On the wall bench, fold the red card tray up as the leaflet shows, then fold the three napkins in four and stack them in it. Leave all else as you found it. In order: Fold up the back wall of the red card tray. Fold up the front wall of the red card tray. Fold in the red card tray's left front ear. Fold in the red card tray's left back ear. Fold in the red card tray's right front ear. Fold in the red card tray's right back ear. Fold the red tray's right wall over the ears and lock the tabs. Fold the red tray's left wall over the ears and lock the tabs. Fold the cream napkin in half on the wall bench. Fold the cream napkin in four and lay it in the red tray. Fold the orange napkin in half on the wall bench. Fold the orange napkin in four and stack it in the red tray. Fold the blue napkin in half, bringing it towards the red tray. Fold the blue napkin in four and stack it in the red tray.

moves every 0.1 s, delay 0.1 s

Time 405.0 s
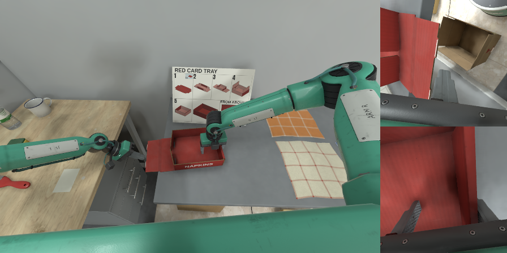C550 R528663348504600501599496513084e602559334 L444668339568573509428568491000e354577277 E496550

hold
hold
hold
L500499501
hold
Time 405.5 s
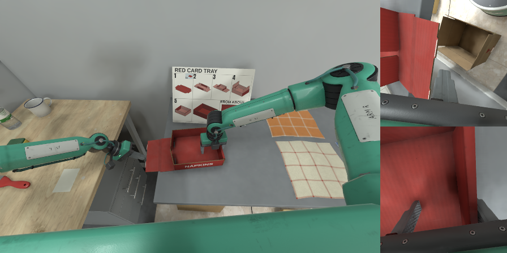C550 R528664348503600500599497513083e603559334 L444668339568573509428568491000e354577277 E496550

hold
L500500500
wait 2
L507499500
L513497501
L516493501
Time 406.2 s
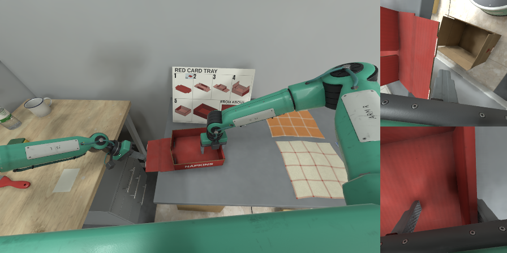C550 R528663348504600500599496514083e603559334 L445668340568573509428569491000e355578278 E496550

L514489501
L514482501
L516478501500501499500
L518477501500501498500
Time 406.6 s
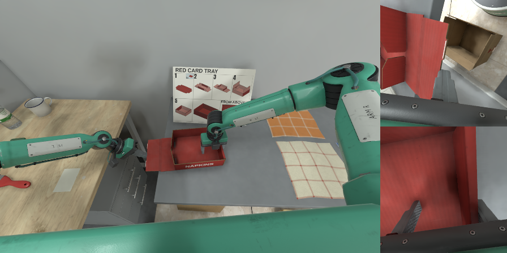C550 R529663348504600500599496514083e604559334 L450662340568573509427568491000e356574280 E496550

L515478501500500498510
R502508498500501497500 L515476501500500497507e502490506
L516474502500500497520e502490506
L516477502e503492507
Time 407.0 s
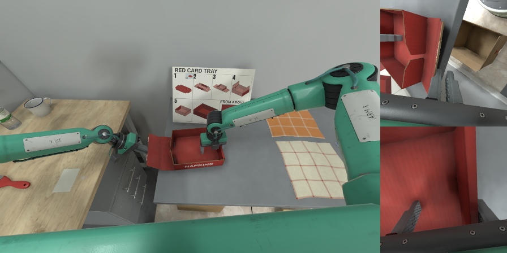C550 R528664348503600500599497514084e603559334 L454654341569571509429570491005e355571281 E496550

L515482501501500499522e504492508
L515487501e505494509
L515490501500500498517
L517493501
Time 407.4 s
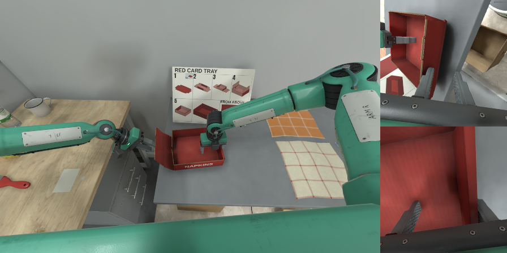C550 R528664348503600501599497513084e603559334 L460647342571570509430571492035e356568284 E496550

L519495501500500499508
L523496502500500499500
L525496502500500498500
L527496503
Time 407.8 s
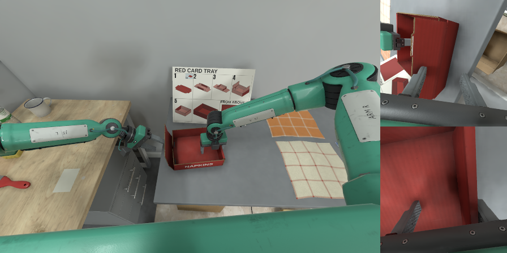C550 R528664348503600501599497513084e603559334 L469644343572568509432573491060e361568291 E496550

L526497502
L523499502501501499500e514498517
L518501501501501498500
L510501501
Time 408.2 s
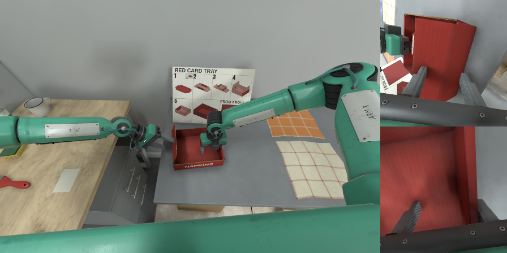C550 R528663348503600501599497513084e603559334 L479643344573567509433574492060e366567297 E496550

L504500500
hold
hold
L506504500500500499504
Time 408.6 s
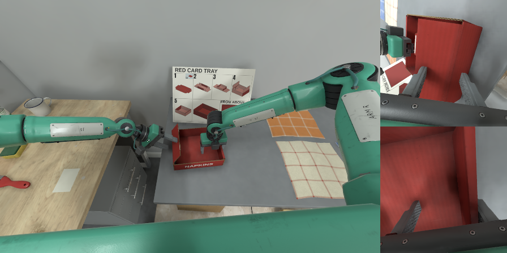C550 R528663348503600501599497513084e603559334 L480644344574567509434575492060e367568298 E496550

L511507500
L511509500499500506500
L509509500498500513500
L506509500498500516497
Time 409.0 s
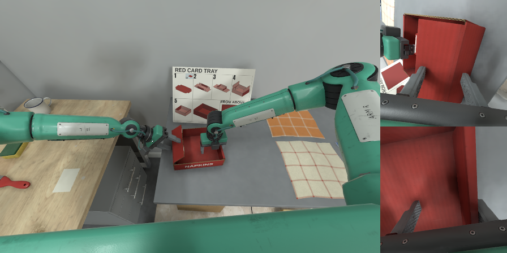C550 R528663348503600501599496513084e603559334 L484646344571570509431571492064e370567301 E496550

L504508499498500517495
L502508499498500516500e531476522
L502508499498500514500e524488516
L501508500499500513500e521495513
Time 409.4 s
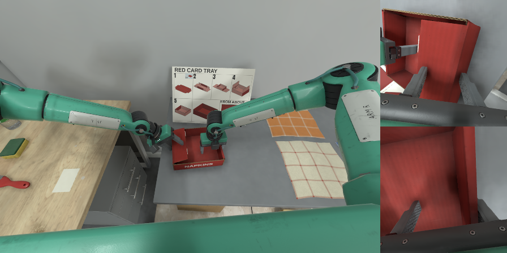C550 R528663348503600501599497513084e603559334 L485650345552585507415552489059e384552314 E496550

L500507500499500512496e523493513
L500507499499500512500e522493512
L500507499498500512500e521499511
L500508499498501512500e519501510
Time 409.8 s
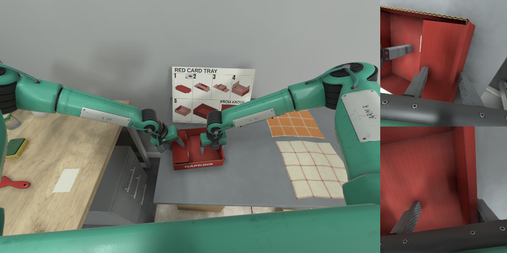C550 R528664348503600501599497513084e603559334 L485652345537593505408537488055e392549318 E496550

L500508500499500511500e521500510
L500505500500500507500e515498507
L500502499500500503497
hold
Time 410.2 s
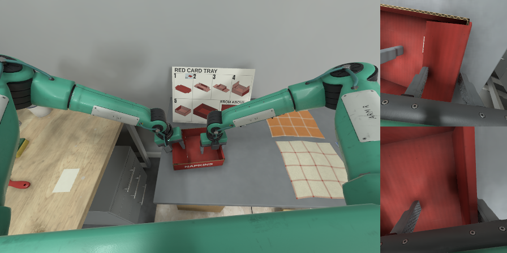C550 R528664348503600501599497513084e602559334 L485655345527596504404527488055e398549321 E496550

L499501499
hold
hold
hold
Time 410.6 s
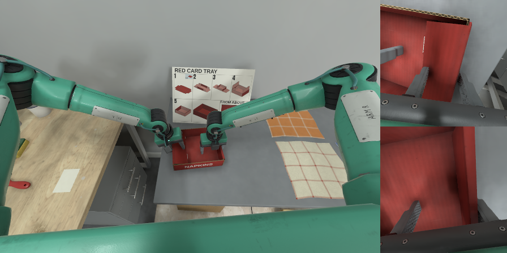C550 R528664348503600501599497513084e602559334 L485655345527596504405527488052e398549321 E496550

hold
hold
L499504496494502503497
L499507493488503506492
L499509490485503507500
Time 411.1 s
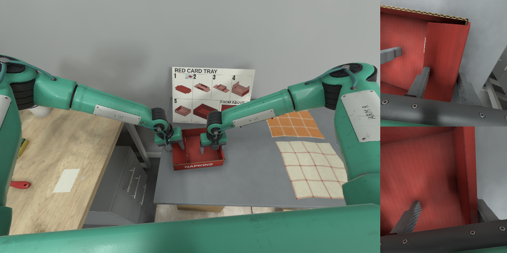C550 R528664348503600501599497513084e603559334 L485656344523597496403523488045e400550322 E496550

L500510488484503506494
L499510488484503506500
L500510488484503505493
L499509489484502505500
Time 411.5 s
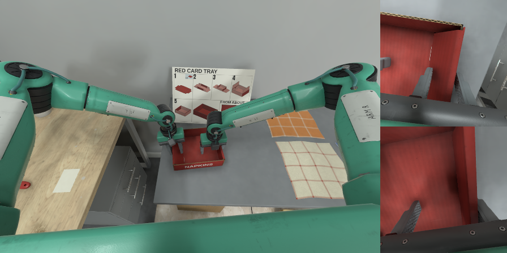C550 R528664348503600501599497513084e603559334 L484658340514596475401512488035e404556324 E496550

L500509487484501504493
L499507489486501505500
L499505490488501505471
L498502493493501504500
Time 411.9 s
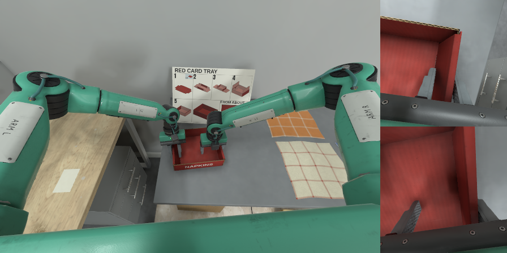C550 R528664347503600501599497513084e603559334 L484661337508590458401503488027e408561325 E496550

L497503494497500502500
L496502494
L495502495
L495502495
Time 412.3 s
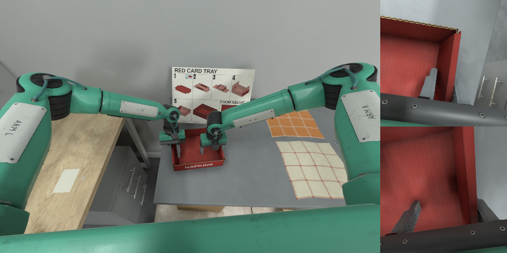C550 R528664347503600500599497514084e602559334 L483660337508589455401502487023e409562325 E496550

L495502496
L495502496
hold
hold
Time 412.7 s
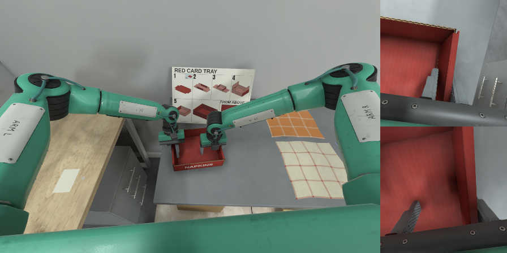C550 R528664347503600500599497514085e602559334 L482660337509589455401503487019e408562325 E496550

hold
hold
hold
hold
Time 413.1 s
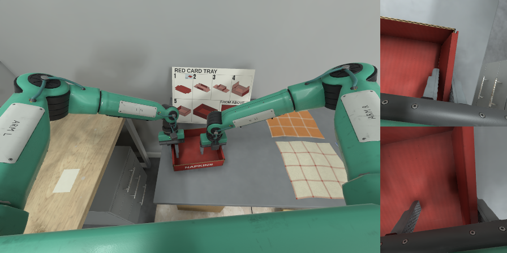C550 R528664347503600500599497514084e602559334 L482660337508589455401503487017e408562325 E496550

hold
hold
hold
hold
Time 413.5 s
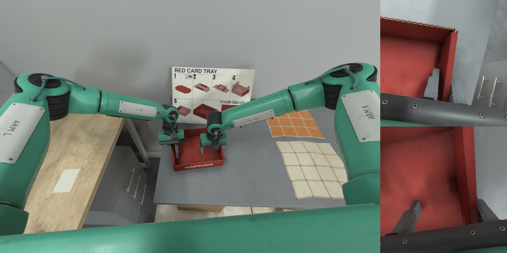C550 R528664347503600500599497514084e602559334 L482660337508589455401502487016e408562325 E496550

hold
hold
hold
hold
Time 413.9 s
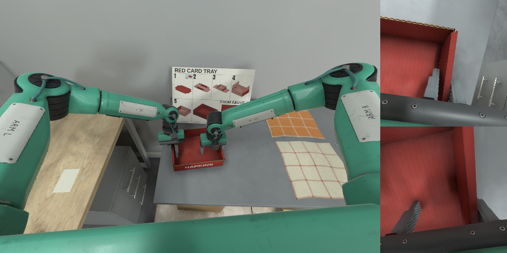C550 R528664347503600500599497514084e602559334 L482660337508589455401502487015e408562325 E496550

hold
hold
hold
hold
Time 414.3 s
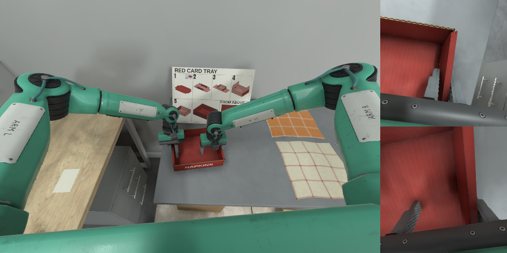C550 R528664347503600500599497514084e602559334 L482660337508589455401502487015e408562325 E496550

L498501497
L497500497
L497499498
L498498498
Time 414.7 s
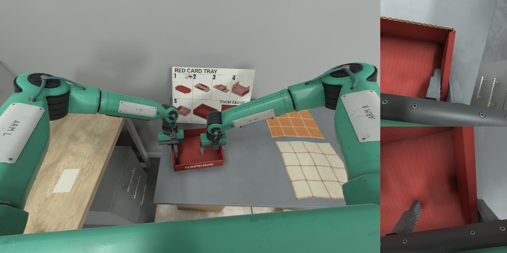C550 R528664347503600500599497514085e603559334 L481660336507589454401501487009e408562325 E496550

L499497499
hold
hold
L500498498495501499500e504504501
L500500497490501499500
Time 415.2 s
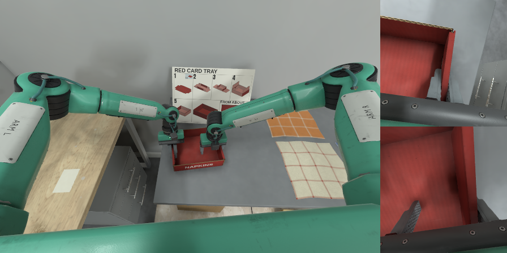C550 R528664347503600500599497514085e603559334 L481660336506588454401500487009e409562325 E496550

L500501496487501498500
L500503496487501498500
L500506497489502499500
L500509497491502499500
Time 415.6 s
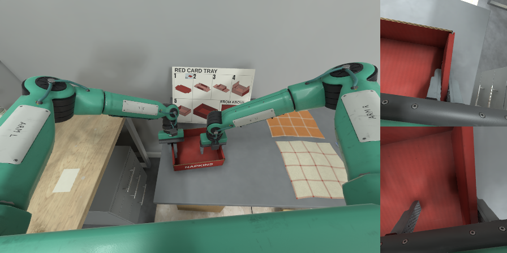C550 R528664348503600501599497514085e602559334 L481659336508581442401500486010e411566326 E496550

hold
hold
hold
L499511498495501499500
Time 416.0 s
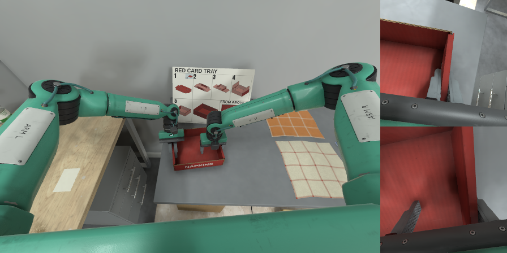C550 R528664348503600501599497513084e602559335 L482659336508579440401500487009e411567327 E496550

L499512498
L499513498495501499500
hold
hold
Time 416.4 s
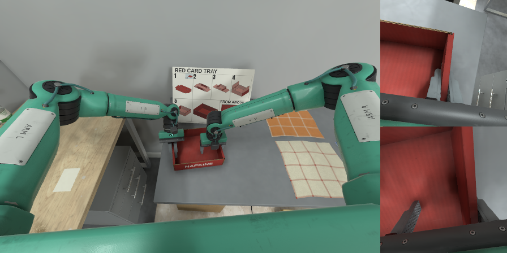C550 R528664349503600501599497513084e602559335 L482660337508579439401500487009e411568327 E496550

L499512498495501499519
hold
L499511498
hold
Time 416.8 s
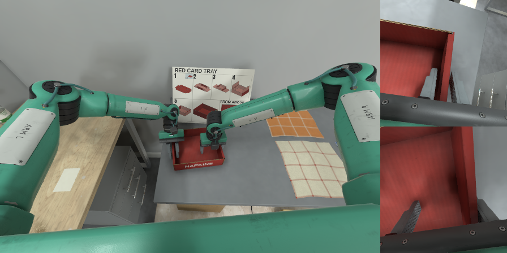C550 R528664349503600501599497513084e602559335 L482660337508580440401500487029e411568327 E496550

R503504499 L499503497494501500504
R504499499 L499493498496501500500
R504486499500500498500 L499481499500501500508
R504469499500500500500 L499469501507500501500e491470499
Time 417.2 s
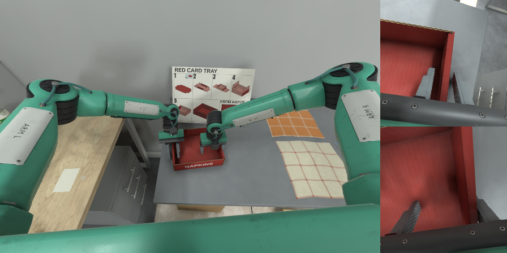C550 R528663347504600500599496513085e603558334 L481659335508580441401500487032e410566325 E496550

R503455497500500502500 L500466500512500501505e491464499
R503453495500500502500 L500471499511500501500
R503462494499501501494 L500478498509500501505
R504474493499502501500 L499481500509500501500
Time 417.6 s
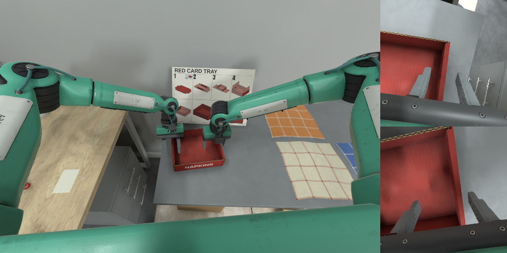C550 R530646346501600500599499513085e610548330 L481647336506589454401500487051e405552324 E496550

R505482491500503500494 L497482498510501501500
R506485490500503500500 L496484495512502501500e495475495
R506485489500503500493 L494486493513503501505e495474494
R507485489500503500500 L493487493514503501500e494475493
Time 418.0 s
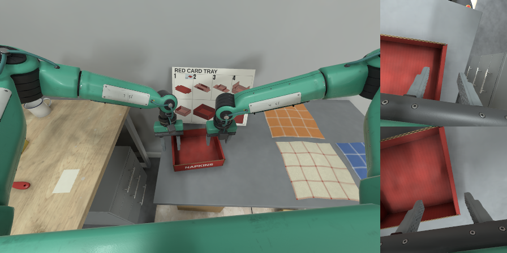C550 R532638343500600500600500509066e615544326 L480639334504595469401500490056e403540321 E496550

R507484490500503500494 L493487493514503500500e493476492
R507485490500503499500 L493487493514503500500
R504488492500503499500 L494487494513503501505
R502494495 L494487494513503501500
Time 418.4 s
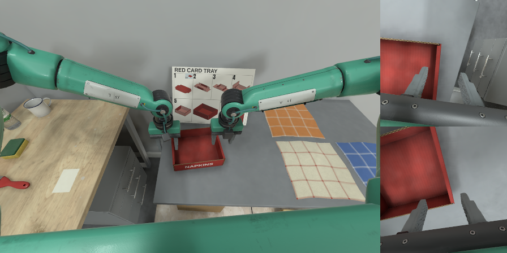C550 R535631339501600500600499505060e619541324 L477634332502599489400501494061e400529318 E496550

L495490495510502500500
L497494497506501500500
hold
hold
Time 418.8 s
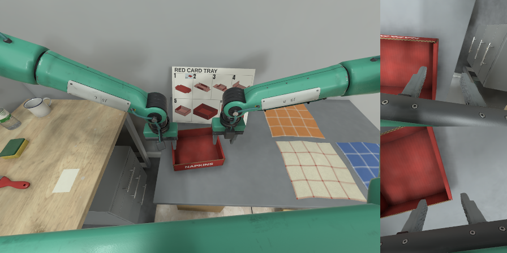C550 R536631338501600500600499504060e619541324 L476630331501600501400501497060e399525316 E496550

hold
R499499499
hold
R499498499 L499500498
R499499499 L498501498
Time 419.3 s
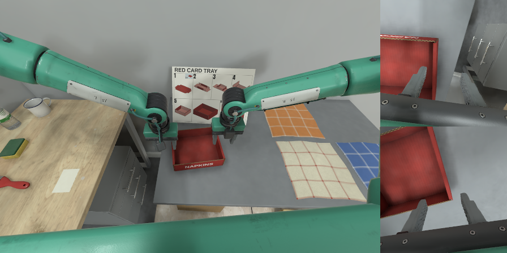C550 R535631338501600500600499504060e619540323 L476630331501600501400501497060e399525316 E496550

R499499499
hold
L500499499
E498500
E483500
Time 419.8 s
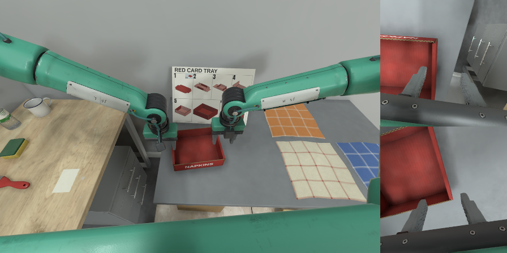C550 R535631338501600500600499504060e619540324 L476631331501600501400501497060e399525316 E496550

E455499
E421498
E389496
E368496
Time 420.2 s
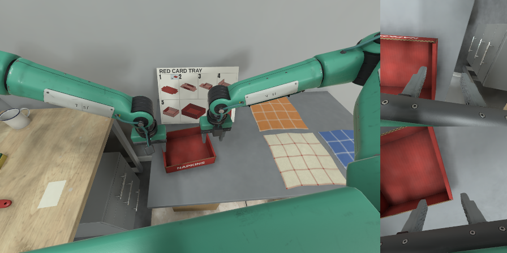C550 R519631342501600500598499518060e604540339 L462631326500600501402501482060e388525300 E487550

E360496
E368496
E390497
E423498
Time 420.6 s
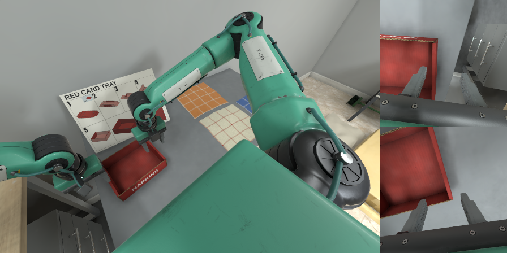C549 R458631334501600501573499568060e531541377 L418631289500600501426501433060e370525228 E455549

hold
hold
hold
hold
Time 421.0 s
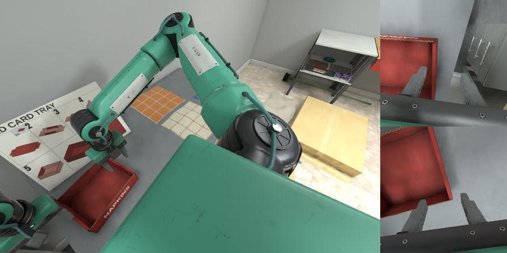C549 R433631319501600501553499585060e493541379 L406631265500600501446501416060e375525194 E440549

hold
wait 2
R507498509499505500500e511498504 L500499497500495499500
R514496520498510500500 L499499495500489498500
R519495525497513500500 L499499495500487498500
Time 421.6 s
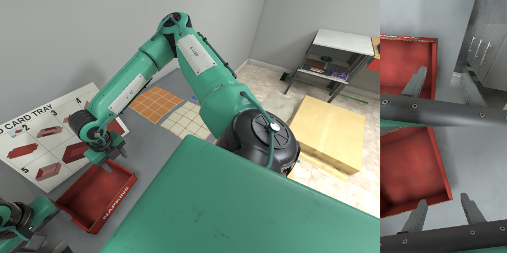C549 R434631321501600500557500582060e498541381 L406632264501600501451501413060e375526192 E440549

R520495525497513499500 L500500495501487498500
R520495526498513499500 L499499495501487498500e499501492
R519494526498513499503 L497499494501487497503e500499492
R521494527498513499500 L497499494500487497500e499501492
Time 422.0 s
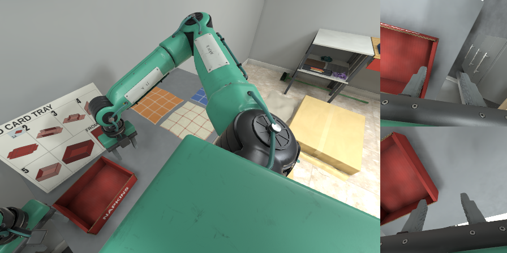C549 R442629332501600495571502570060e514542385 L405631262504600502469503405060e375525188 E440549

R522494529498513500500 L498500493500487498500
R525494530498513500500e544504502 L498500493501487498500
R526493530498513499500 L498499493501487498500
R527493530498513499500 L498499493501488497500e496510485
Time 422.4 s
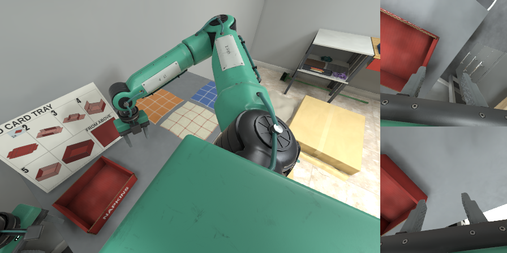C549 R451627345500600491583505555063e533544387 L403631260507600504487505401063e374526184 E440549

R529493532498513499500 L497500492500487497500e494517482
R532493531498513499500 L496500492500487498500e495514483
R534492530498513499500 L496499492501487498500e498506486
R538492530498513499500 L497499492501487498500
